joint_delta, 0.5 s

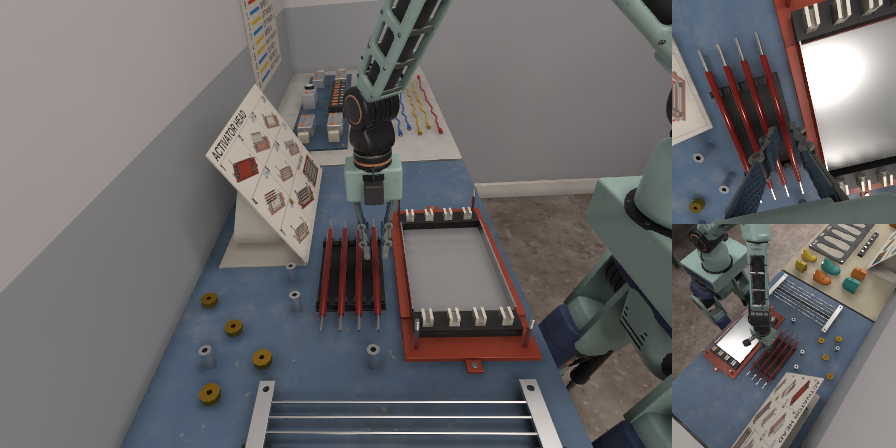R joints -5 43 -33 115 41 34 35, 437 -162 67, 0 0 -100, -100 1 0, 20. Torso joints 403. Base. Camera 451 459 564, 8 -82 -57, -100 -4 -8

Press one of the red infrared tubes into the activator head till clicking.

R527537537492530464476500 B500500500
